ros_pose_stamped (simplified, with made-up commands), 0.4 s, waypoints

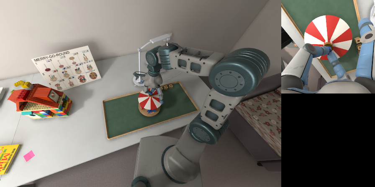R 423 163 969, 0 0 -100, 71 -70 0, 1, tips 0 -9 157, 98 0 155, 0 11 156, -98 0 156. Base. Head 8 55. Camera 11 173 1524, 57 8 -82, 14 -99 0
pose: {position: {x: 0.4228, y: 0.1634, z: 0.9689}, orientation: {x: -0.923, y: -0.384, z: 0.000, w: 0.002}}
gripper: {position: 0.0009}
thumb: {thumb_x: 0.0000, thumb_y: -0.0092, thumb_z: 0.1566}
index: {index_x: 0.0978, index_y: 0.0000, index_z: 0.1553}
middle: {middle_x: 0.0000, middle_y: 0.0107, middle_z: 0.1565}
ring: {ring_x: -0.0976, ring_y: 0.0000, ring_z: 0.1559}
base: {forward: 0.0000, left: 0.0000, turn_left: 0.000}
head: {pan: 0.140, tilt: 0.960}

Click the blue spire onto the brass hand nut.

pose: {position: {x: 0.4227, y: 0.1638, z: 0.9659}, orientation: {x: -0.923, y: -0.384, z: 0.000, w: 0.002}}
gripper: {position: 0.0000}
thumb: {thumb_x: 0.0000, thumb_y: -0.0046, thumb_z: 0.1541}
index: {index_x: 0.0975, index_y: 0.0000, index_z: 0.1554}
middle: {middle_x: 0.0000, middle_y: 0.0031, middle_z: 0.1519}
ring: {ring_x: -0.0972, ring_y: 0.0000, ring_z: 0.1561}
